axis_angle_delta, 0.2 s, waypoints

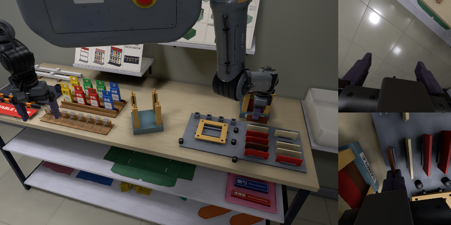R 277 -546 857, 0 0 -100, -92 40 0, 5. L 150 320 1050, 0 0 -100, 0 -100 0, 94. Base. Camera -544 -45 1555, 79 -9 -61, -12 -99 -1

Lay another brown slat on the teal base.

right position: 1.2 4.4 2.0; rotation: 0.00 0.21 0.98 2.5; gripper: 0.0
left position: 0.0 0.1 0.0
base: 0.0 0.0 0.0
